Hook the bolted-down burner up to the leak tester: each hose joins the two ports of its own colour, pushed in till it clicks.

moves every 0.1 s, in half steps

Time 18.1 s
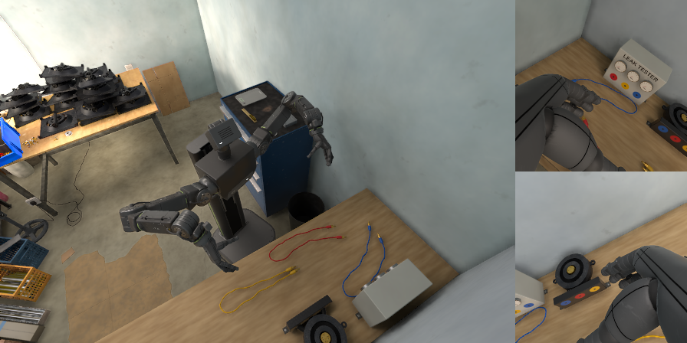C550 R468704331581554522496544410081t513490603i518589604m503590605r489590602l476588586e367699368 L556708437460554425409465523080t513510603i518411604m503411605r489410602l476412586e535704544

R498498502 L498498502
R498494502 L498494502
R498482502e500484500 L498482502e500484500
R498466502e500466500 L498466502e500466500
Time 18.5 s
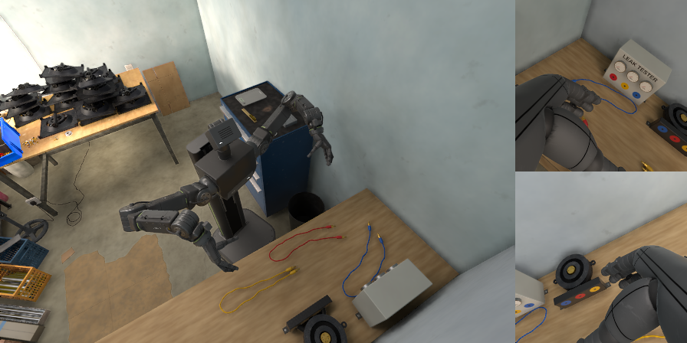C550 R467703331581554522496544410081t513490603i518589604m503590605r489590602l476588586e367699368 L556707437460554425409465523080t513510603i518411604m503411605r489410602l476412586e535704544

R498448502e502448500 L500448502e500450500
R498434502e504438503 L500434502e498438498
R500434502e504438501 L498434502e498440498
R500440502e502442500 L498440502e500442500
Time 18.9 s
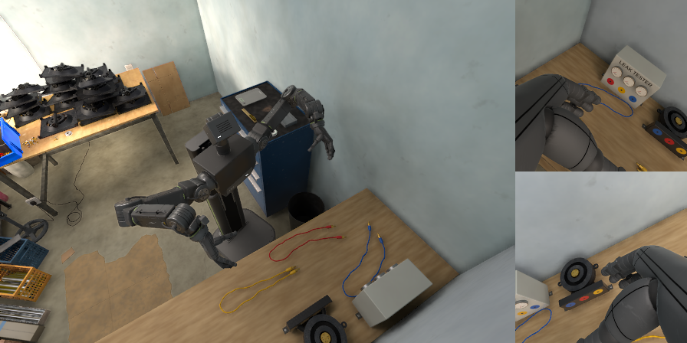C550 R468693331581554522496544410081t513490603i518589604m503590605r489590602l476588586e368690369 L556697437460554425409465523080t513510603i518411604m503411605r489410602l476412586e535695544

R500442502e500444500 L498442502e500444500
R498444502e500446500 L498444502e500444500
R497446504e500446500 L498446502e500446500
R497448504e498448500 L497448504e500448500
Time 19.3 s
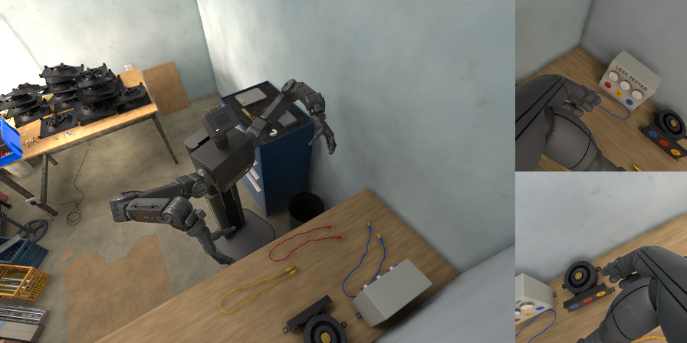C550 R468685331581554522496544410081t513490603i518589604m503590605r489590602l476588586e368681369 L556689437460554425409465523080t513510603i518411604m503411605r489410602l476412586e535686544

R498456502e496452497 L497458504e502454502
R498472502e496468497 L500472502e504468503
R498486502 Le502482502
hold
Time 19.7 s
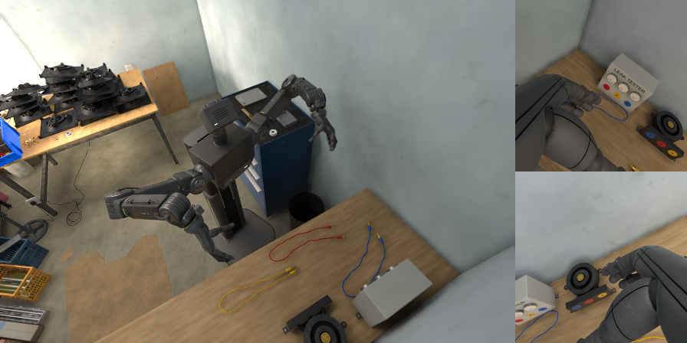C550 R467679331581554522496544410081t513490603i518589604m503590605r489590602l476588586e367675368 L556683437460554425409464523080t513510603i518411604m503411605r489410602l476412586e535680544

hold
hold
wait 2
Ri501500500r500487501l500496502
Ri502500500m501500500r500463494l502476506
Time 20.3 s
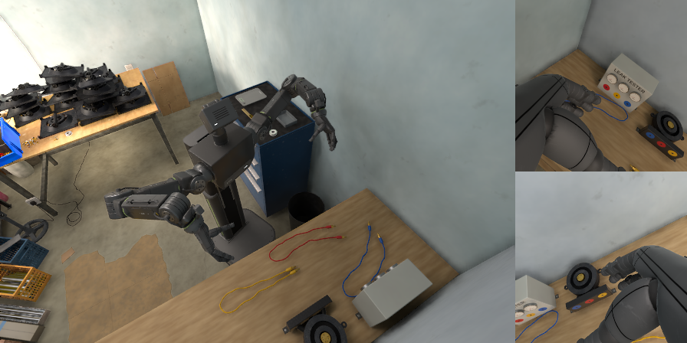C550 R467679331581554522496544410081t513490603i518589604m503590605r489582603l477585587e367674368 L556683437460554425409465523080t513510603i518411604m503411605r489410602l476412586e535679544

Rm502500500r502447471l505451493
Rr502459456l506450469
Rr502483463l504472462
Rr501497483l501494471
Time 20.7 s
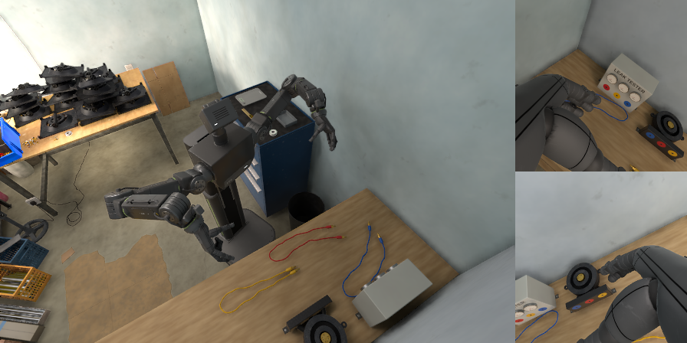C550 R468679331581554522496544410081t513490603i520589604m505590605r491534560l482532558e367674368 L556683437460554425409465523080t513510603i518411604m503411605r489410602l476412586e535679544

Rl500501489
Rr500500496l500500496
R498504500l500500498
R494518489504500501500r500500497
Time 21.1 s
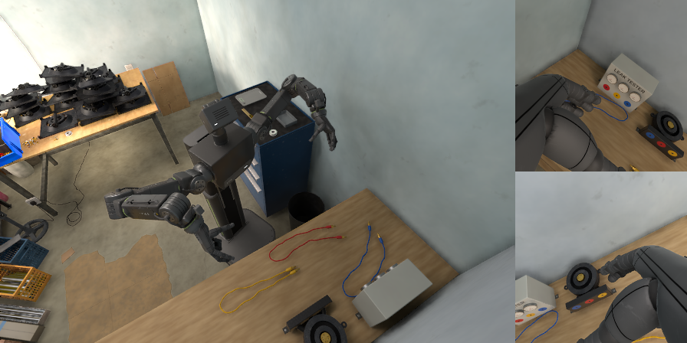C550 R467680331581554522496544410081t513489603i520589604m505590605r492534556l482533550e367674368 L556683437460554425409465523080t513510603i518411604m503411605r489410602l476412586e535679544

R488544474510500500500
R482580457518500501500
R480620446526500502500e495592455
R482662445532498503500
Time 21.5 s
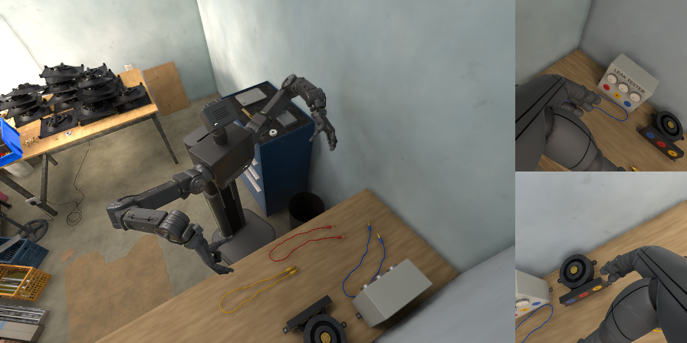C550 R465693324581551528495553416081t513489603i520589604m505590605r492534555l482533550e366683364 L556683437460554425409465523080t513510603i518411604m503411605r489410602l476412586e535679544

R489702452538496506500
R503738468537490508500e516658450
R523772481526486514500e533676458
R546788491501482518500e549686469
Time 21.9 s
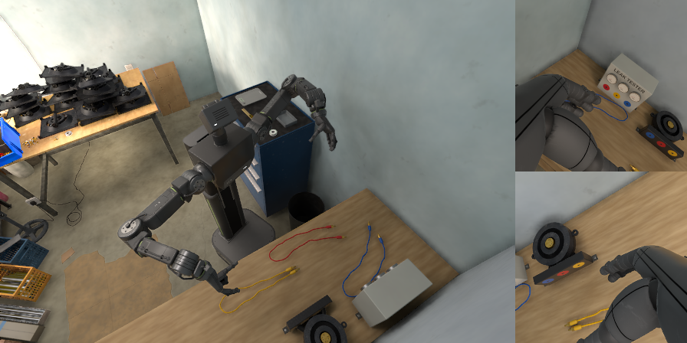C550 R466733318577548542497568427081t513489603i520589604m505590605r492534555l482533550e368708356 L556683437460554425409465523080t513510603i518411604m503411605r489410602l476412586e535679544

R566780502474478522500e563678481
R588754519452470521500e576662491
R609716541438462519500e587644499
R626680565431454514500e594626504
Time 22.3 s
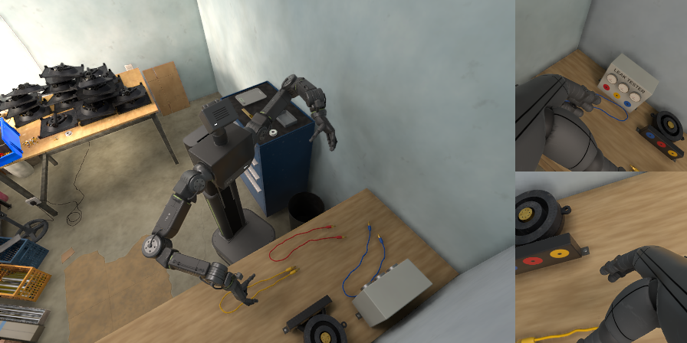C550 R480775320563566541505549413081t513489603i520589604m505590605r492534555l482533550e379736353 L556683437460554425409465523080t513510603i518411604m503411605r489410602l476412586e535679544

R637642585430448508500e599612511
R639606600431446502500e599594515
R633576609436446496500e594578518 L497498504
R621550609442450493500e584562519
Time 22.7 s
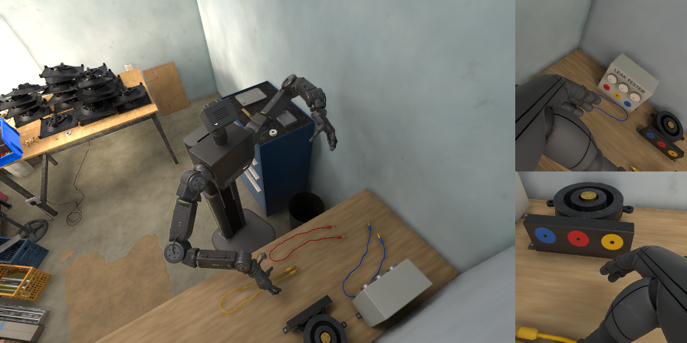C550 R502794336551581530532515406081t513489603i520589604m505590605r492534555l482533550e395752355 L556683437460554425409465523080t513510603i518411604m503411605r489410602l476412586e535679544

R603528598451456493500e572548517
R577514580463464492500e556534515
R550504556475476494500e537522510
R525500532486486496500
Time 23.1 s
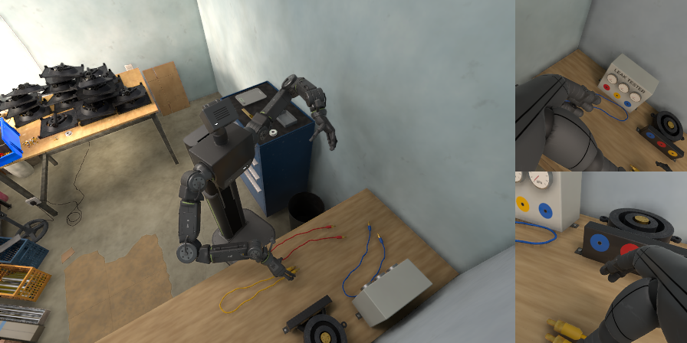C550 R514797348548585523550495413081t513489603i520589604m505590605r492534555l482533550e405759358 L556683437460554425409465523080t513510603i518411604m503411605r489410602l476412586e535679544

hold
hold
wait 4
R496498499
hold
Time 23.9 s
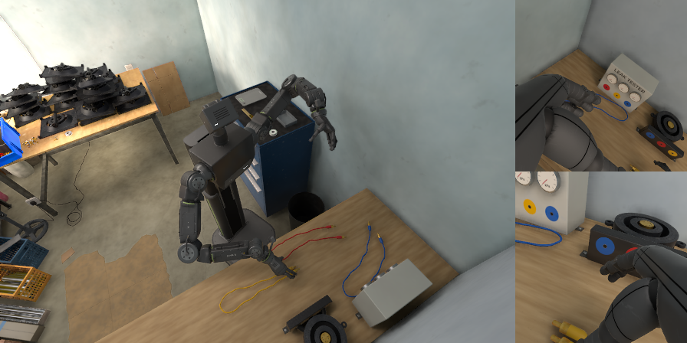C550 R515797349548585522551493414081t513489603i520589604m505590605r492534555l482533550e406759358 L556683437460554425409465523080t513510603i518411604m503411605r489410602l476412586e535679544

hold
hold
R497518493492502511500t500501500i500496501m500498500
R496536487487506522500t500507501i500490501m500493500
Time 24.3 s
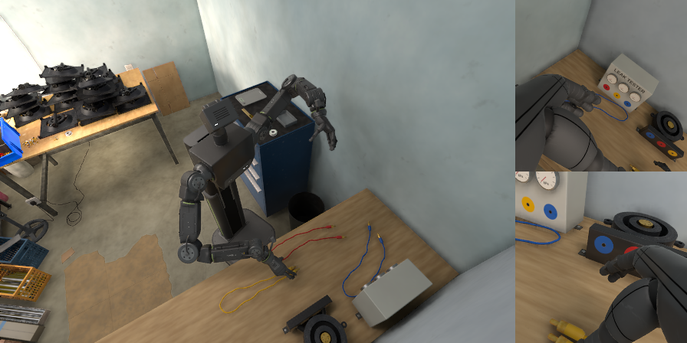C550 R515798349546586520551493414081t513490603i520586605m505589605r492534555l482533550e406760358 L556683437460554425409465523080t513510603i518411604m503411605r489410602l476412586e535679544

R495556481481508532500t500511501i500486501m500488500
R495566479478508537500t500515501i500488500m500488500
R495566481481508535500t500513500i500489500m500488500
R496562483483506530500t500512500i500489500m500488500
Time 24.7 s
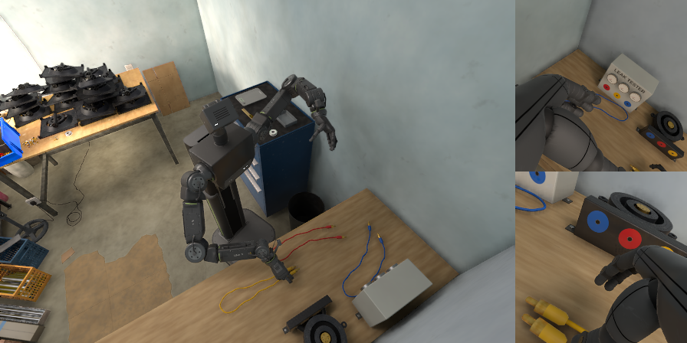C550 R514807345531595510549493413057t513505605i520572605m505575605r492534555l482533550e413762359 L556683437460554425409465523080t513510603i518411604m503411605r489410602l476412586e535679544

R496554489487506522500t500513500i500489500m500488500
R497548493489504517500t500513500i500489500m500488500
R498538498i500495500m500493500e521506509
R498532500t500503500i500496500m500495500
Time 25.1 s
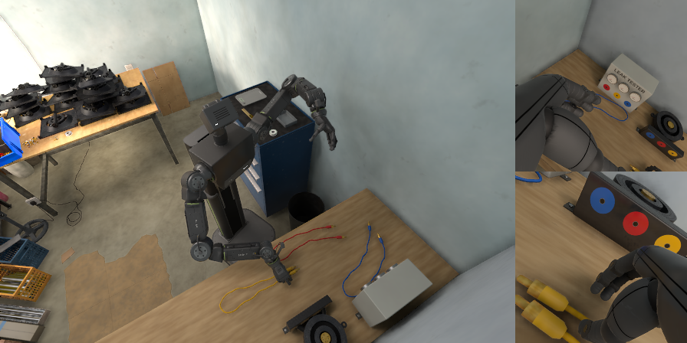C550 R513817343520598503547493412028t513520605i520559606m505561605r492534555l482533550e417764362 L556683437460554425409465523080t513510603i518411604m503411605r489410602l476412586e535679544

R498524502t500499500m500499500
R497518506500500502500t500508498i500494499m500495499r500500499l500500499
R496510512t500502500i500499500m500498500r500501500l501500500
R497504518t500507499i500497499m500496499
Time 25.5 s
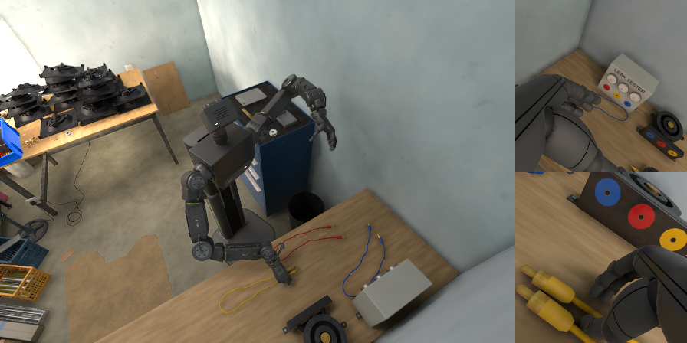C550 R513820344519598503547493412020t513523604i520555605m505557605r492534555l482533549e418765363 L556683437460554425409465523080t513510603i518411604m503411605r489410602l476412586e535679544

R505500519t500497500i500502500m500501500r500500501l500500501
R512500516t500498500m500501500
R518500513
R523500511
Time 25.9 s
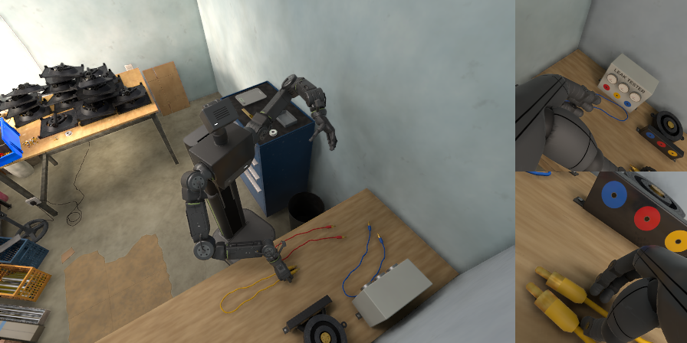C550 R515820347519598503547493412023t512522604i520557605m505558605r492534556l482533550e420766364 L556683437460554425409465523080t513510603i518411604m503411605r489410602l476412586e535679544

R526500512
R528500512t500498501
R526502512
R525504512
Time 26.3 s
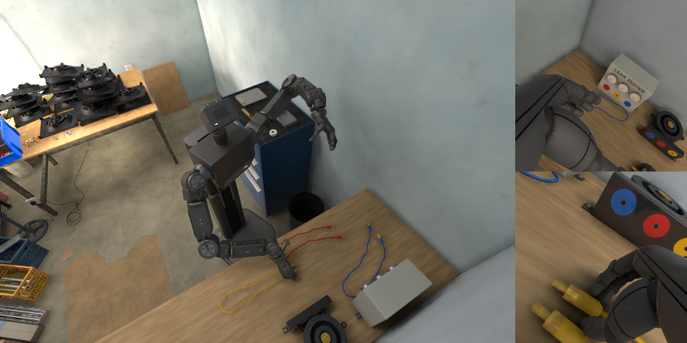C550 R520820349519598503547494412024t511521604i520557605m505558605r492534556l482533550e425767365 L556683437460554425409465523080t513510603i518411604m503411605r489410602l476412586e535679544

R517506509
Rt503498500
Rt504498501
hold
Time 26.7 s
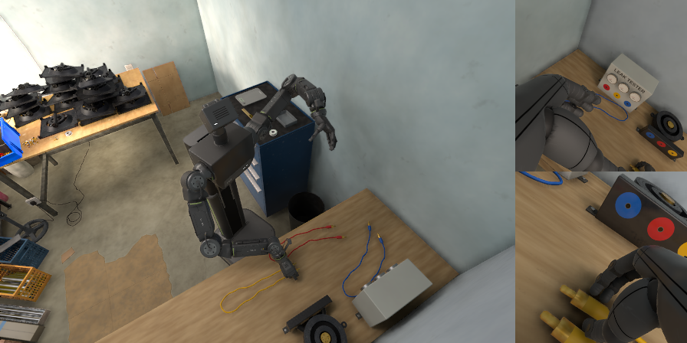C550 R522820350519598503547494412024t510521604i520557605m505558605r492534556l482533550e427767366 L556683437460554425409465523080t513510603i518411604m503411605r489410602l476412586e535679544

Rt505498501
hold
R498504500t502505500i500496500m500496500
R498502500t501505500
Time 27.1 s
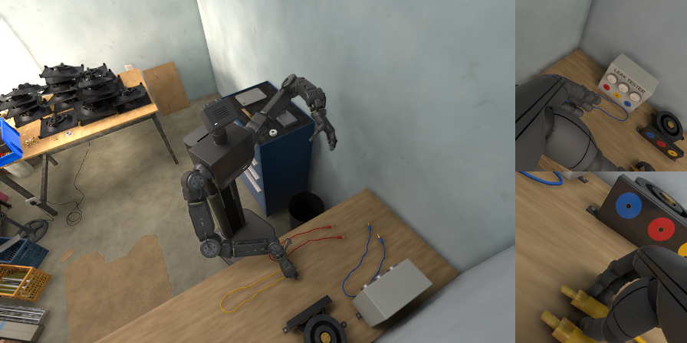C550 R522820350519598503547494412021t512522605i520555605m505556605r492534556l482533550e427767366 L556683437460554425409465523080t513510603i518411604m503411605r489410602l476412586e535679544

R498502500498498498500t500505500i500496500m500496500
Rt500505500i500496500m500496500
Rt500505500i500496500m500496500
Rt500506500i500496500m500496500
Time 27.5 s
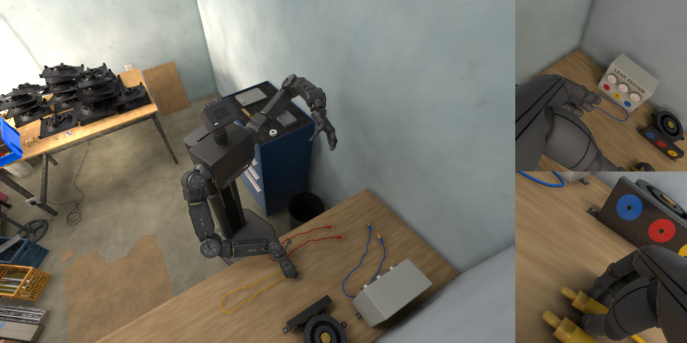C550 R522820350520598503548493412014t512525605i520551605m505552605r492534556l482533550e427767366 L556683437460554425409465523080t513510603i518411604m503411605r489410602l476412586e535679544

R496502499500500500500t500502499i500499500m500499500
Rt501510497i499496499m500497499r500500499l500500499
R496502499501500492500t502518493i499492497m500493496r500500497l501500498
R494502499505498479500t502523491i498489496m499490495
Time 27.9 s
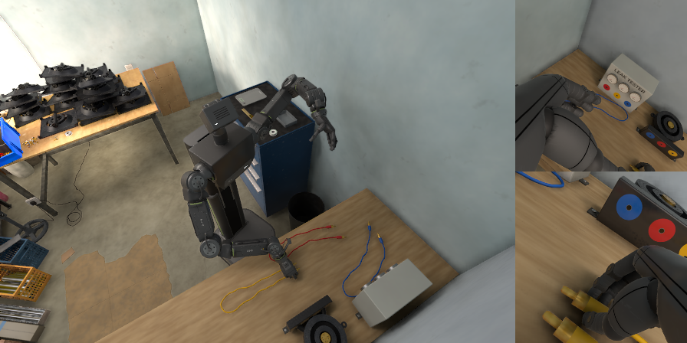C550 R522820350521598503548492412011t513527604i520551605m506551605r492534554l482533549e426767366 L556683437460554425409464523080t513510603i518411604m503411605r489410602l476412586e535679544

R490502499509498465500l501500498
R488504498511496457500i498489495m499489495r500500498l500500498
R488504498511494453500r500500498e443512506
R488506498513494451500r500500498l500500498
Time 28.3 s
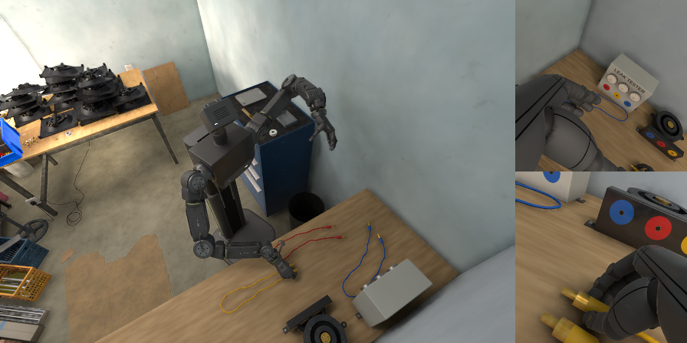C550 R522820350543590509547486413010t512528604i519551605m505551605r492534552l482533547e418769367 L556683437460554425409465523080t513510603i518411604m503411605r489410602l476412586e535679544

R490508497513492451500
R492508497513492451500r500500498l500501498
R494504497511492453500 L498500500
R494498499512494459500
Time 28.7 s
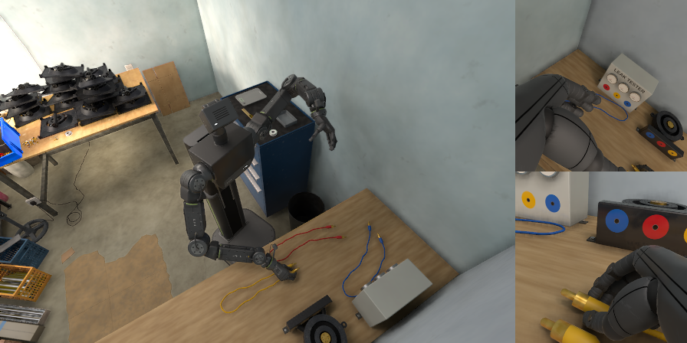C550 R521820349562576517547481414010t513528604i520551605m505550604r492534550l482534545e411772370 L556683437460554425409465523080t513510603i518411604m503411605r489410602l476412586e535679544

R494482497513500470500i498488496m500491497r500501498l500501498
R494462497517508480500
R493446495524516487500
R489440492531522493500t501518493i499490496m500492496r499501499
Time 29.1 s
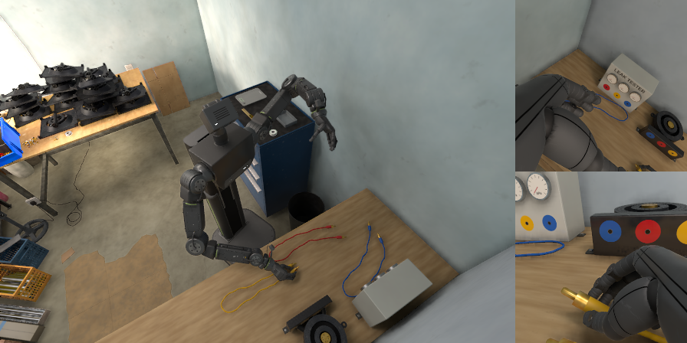C550 R521814349573565522540485410010t513528604i519551605m505551605r492535548l482535543e408774373 L556683437460554425409465523080t513510603i518411604m503411605r489410602l476412586e535679544

R485440490535526493500t501516495i499491497m500492497
R484444485539528494500t501518493i499490496m500491496e484486485
R482450483539530494500t502521492i499489496m499490496r500501499e488488488
R481454481539530496500t502522491m499490495
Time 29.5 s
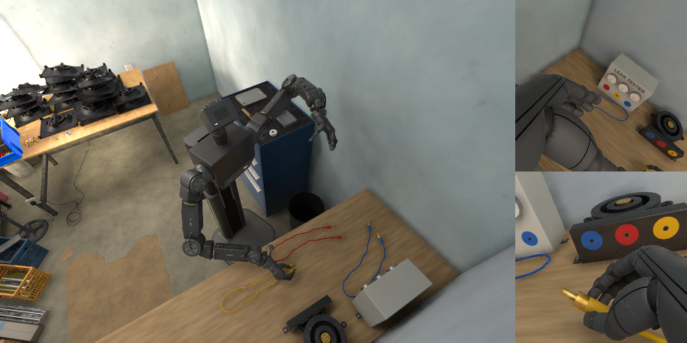C550 R519805347578558523527502404011t512528604i520550605m505551605r491535547l482535543e405772371 L556683437460554425409465523080t513510603i518411604m503411605r489410602l476412586e535679544

R479460479539530496500
R477464476539530496500
R476470472539530494500
R476476470539530494500t502515495i498492498m500492497
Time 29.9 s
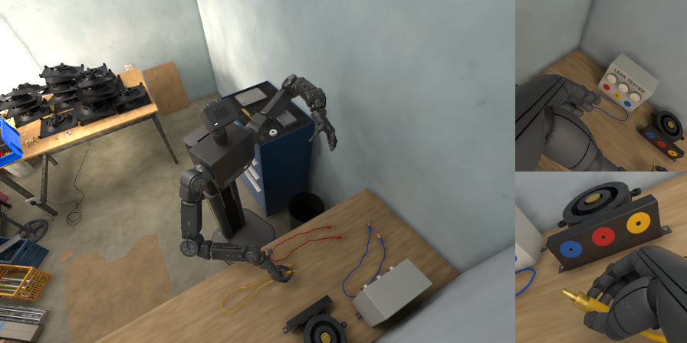C550 R516799343583551521511523403010t512528604i520550605m505551605r492536547l482535543e403771370 L556683437460554425409465523080t513510603i518411604m503411605r489410602l476412586e535679544

R476482468539530494500
R477486466539530496500
R477490464539530496500t503515495i499492497
R477496462539530496500
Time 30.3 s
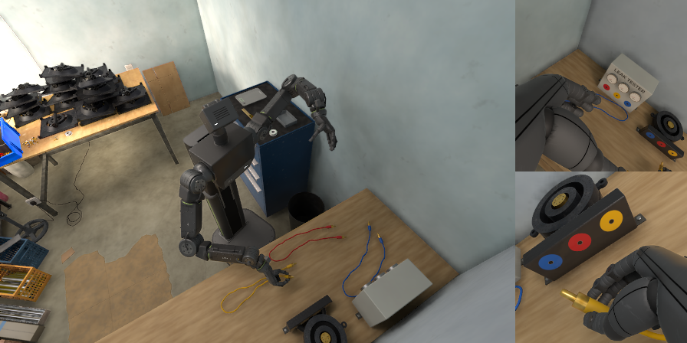C550 R512796336588543517494547412011t512527604i520550605m505551605r492536547l482535543e402770370 L556683437460554425409465523080t513510603i518411604m503411605r489410602l476412586e535679544

R478502460539530496500
R480506461539530496500e505498495
R480510461539530496500e509498493
R482514461539532496500e511498496
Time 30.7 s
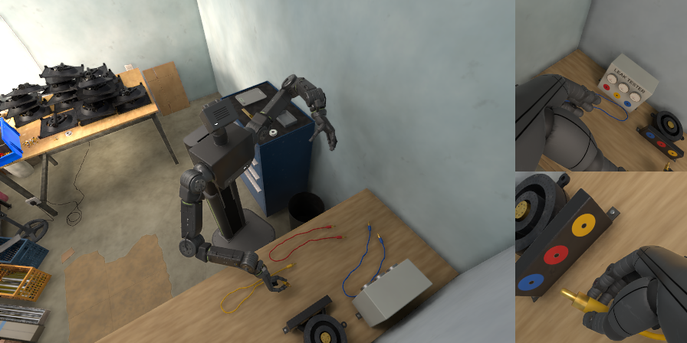C550 R509798330592538511481565427011t512527604i520550605m505551605r492536547l482535543e403770369 L556683437460554425409465523080t513510603i518411604m503411605r489410602l476412586e535679544

R482518459539532494500
R484522459539530494500
R488524460539530496500
R490528460539530496500
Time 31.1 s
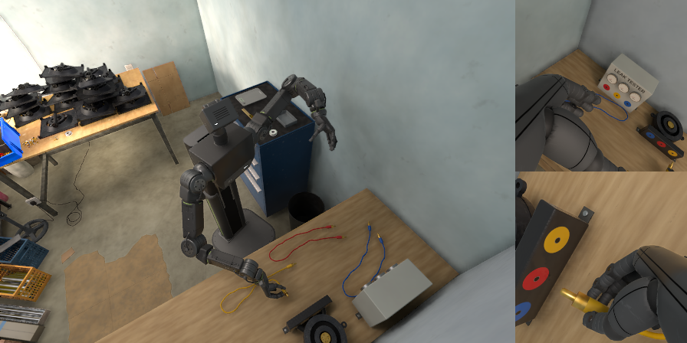C550 R507801323594534504474579444011t512527604i520550605m505551605r492536547l482535543e405770369 L556683437460554425409465523080t513510603i518411604m503411605r489410602l476412586e535679544

R494528459539530496500
R496530459539530496500
R500530460539530496500
R506530460537530495500
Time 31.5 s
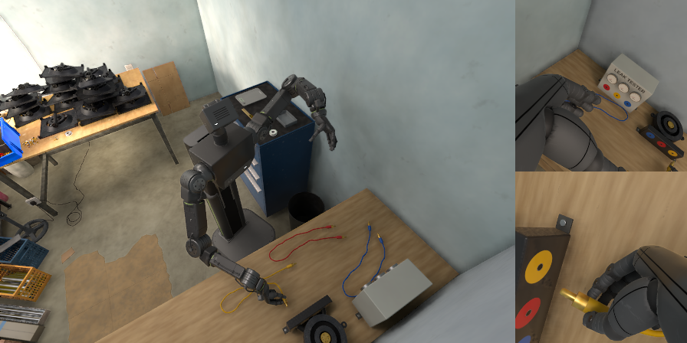C550 R507806315595532494468590472011t512527604i520550605m505551605r492536547l482535543e411771369 L556683437460554425409465523080t513510603i518411604m503411605r489410602l476412586e535679544

R507526465531526497500t503517495i498492497m499492496
R510520471525518498500t503519493i498490496m499491495
R507512481514512498500t503521492i498489496m499490495
R503506490508506499500t503516495i499492497m500493497
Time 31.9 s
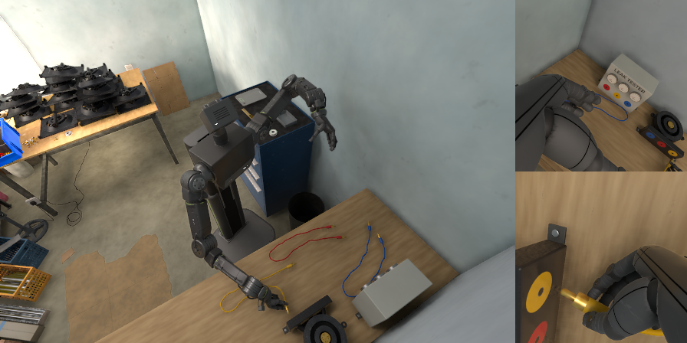C550 R509810310594531488467594487011t512527605i519550605m505550604r492536547l482535543e418770368 L556683437460554425409465523080t513510603i518411604m503411605r489410602l476412586e535679544

hold
R498498500
hold
hold
R503498494500490500500
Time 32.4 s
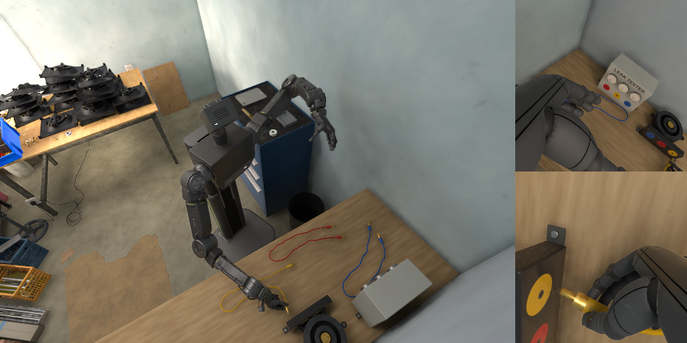C550 R509810310594531488467594488011t513527605i520550605m505550605r492536547l482535543e419770368 L556683437460554425409465523080t513510603i518411604m503411605r489410602l476412586e535679544

R508498489502478500500
R511498483502470500500
R511500483502468502500
R508498489502478500500
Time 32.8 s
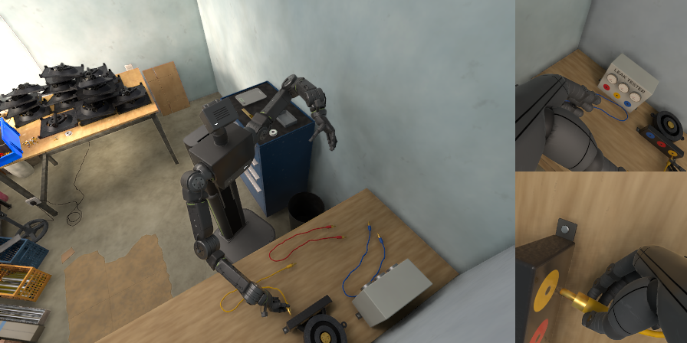C550 R511810308595532501469594485011t513527605i520550605m505550605r492536547l482535543e423766365 L556683437460554425409465523080t513510603i518411604m503411605r489410602l476412586e535679544

hold
hold
R498498502500498500500
hold
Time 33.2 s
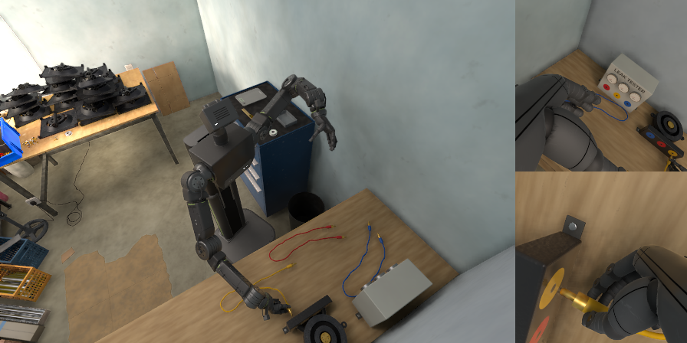C550 R511810308595532507469594484011t513527605i520550605m505550605r492536547l482535543e425765363 L556683437460554425409465523080t513510603i518411604m503411605r489410602l476412586e535680544

R498498500
hold
R500498498
R505500495
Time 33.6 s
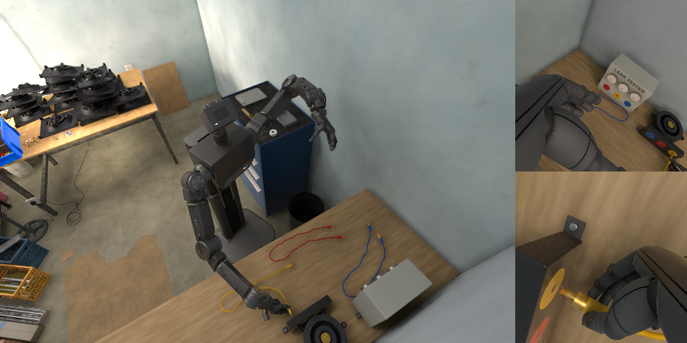C550 R511810307594532507469594484011t513527605i520550605m505550605r492536547l482535543e425765363 L556683437460554425409465523080t513510603i518411604m503411605r489410602l476412586e535679544

R507500491
R508500487
R506498487
R502498488
